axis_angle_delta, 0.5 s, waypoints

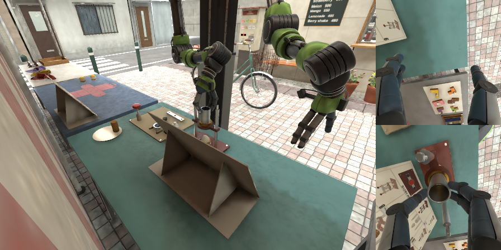R 449 -29 1005, -1 1 -100, -69 73 2, 36, tips 0 -27 145, 12 26 147, -12 26 146. L 660 324 1033, 0 0 -100, -58 82 0, 126, tips 0 75 145, 12 -74 147, -12 -74 147. Base. Camera 1168 19 1358, -84 -15 -52, -16 99 -4

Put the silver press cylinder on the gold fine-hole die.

right position: 0.0 0.0 -0.8; rotation: 0.03 0.02 -1.00 0.5; gripper: 2.1; thumb: 0.0 0.7 -0.2; index: 0.0 -0.6 -0.2; middle: 0.0 -0.5 -0.2
left position: 0.0 0.0 0.0
base: 0.0 0.0 0.0
